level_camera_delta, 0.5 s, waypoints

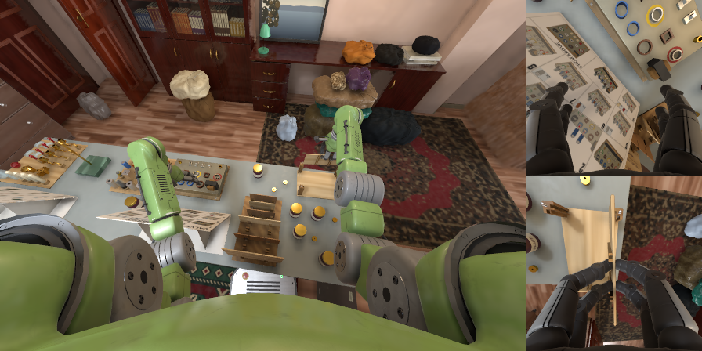R 307 681 533, 0 99 10, 2 -10 99, 0, tips 18 -8 146, 18 7 146, -18 6 146, -18 -8 146. L -345 659 332, 0 100 0, 75 0 66, 126, tips 18 74 147, 18 -74 147, -18 -74 147, -18 74 147. Base. Camera 878, 0 85 52, 100 0 0

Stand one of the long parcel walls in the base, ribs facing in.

R511525512504510500500t500512494i500482490m500480490r500518491 L499500499500501500500 B500500500
